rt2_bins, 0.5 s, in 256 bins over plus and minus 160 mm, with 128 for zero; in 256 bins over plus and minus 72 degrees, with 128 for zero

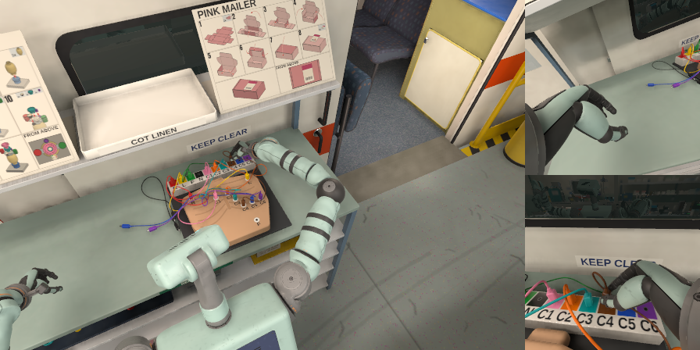R 742 -281 87, 20 68 -71, 96 -28 1, 2, tips 13 30 105, 13 50 106, 6 38 52. L 428 363 200, 9 -41 -91, -98 -20 0, 16, tips 13 -19 104, 13 -59 105, 5 -36 62. Base. Camera -170 14 1096, 58 -28 -76, -44 -90 -2

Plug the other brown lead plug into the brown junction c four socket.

0 128 128 121 128 128 128 255 129 129 127 128 128 128 128 128 128 128 128 128 128 128 128 203 128 128 128 128 128 128 128 128 128 128 128 128
